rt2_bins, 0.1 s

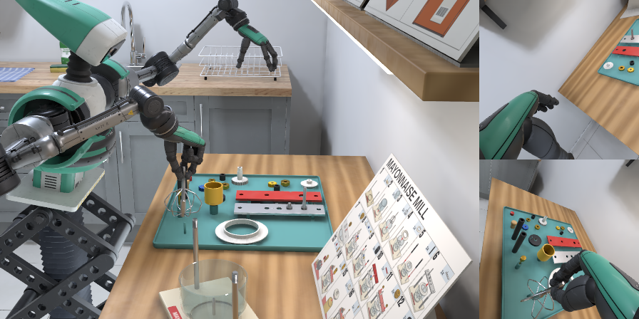R 381 -259 166, 0 1 -100, 64 77 1, 0, tips 15 38 124, 24 52 126, 7 54 125, -10 42 58, -22 41 52. L 529 395 293, 0 1 -100, -94 34 1, 96, tips 15 12 123, 21 -106 124, 4 -106 125, -13 -107 122, -28 -104 102. Base. Camera 575 -1439 640, -5 94 -35, 100 5 0

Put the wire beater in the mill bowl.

0 132 116 138 128 128 128 255 128 128 128 128 128 128 128 128 128 128 128 128 128 128 128 128 128 128 128 128 128 0 128 128 128 128 128 128 128 128 128 128 128 128 128 128 128 128 128 128
